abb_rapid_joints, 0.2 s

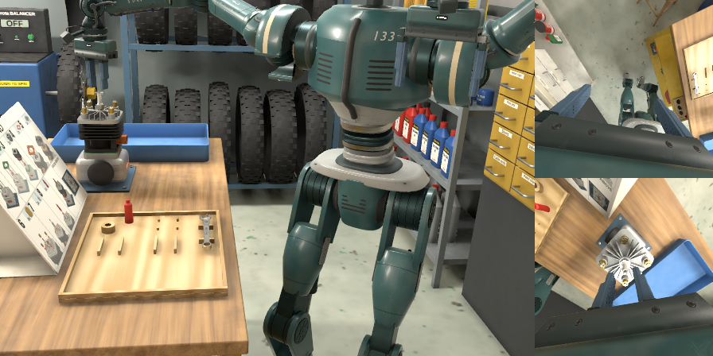R joints 44 117 -62 74 -67 82 136, 186 -718 287, 0 0 -100, 7 -100 0, 32. L joints -16 135 42 114 -44 87 -134, 345 233 440, 0 0 -100, 0 -100 0, 110. Torso joints 458. Base. Camera 1278 451 617, -81 -46 -36, -51 86 3
T_ROB_R: MoveAbsJ [44.2,117.1,-62.3,74.0,-67.5,82.0,136.3], vmax, fine, tool0;
T_ROB_R: g_MoveTo 31.6;
T_ROB_L: MoveAbsJ [-15.8,134.9,41.6,114.1,-43.7,87.1,-134.1], vmax, fine, tool0;
T_ROB_L: g_MoveTo 110.0;
Set_torso [458.1];
Set_base [0.0,0.0,0.0];

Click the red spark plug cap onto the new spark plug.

T_ROB_R: MoveAbsJ [44.6,118.3,-57.1,80.9,-69.1,85.0,136.2], vmax, fine, tool0;
T_ROB_L: MoveAbsJ [-15.9,134.9,41.6,114.2,-43.8,87.0,-134.1], vmax, fine, tool0;
Set_base [-0.1,0.0,0.0];
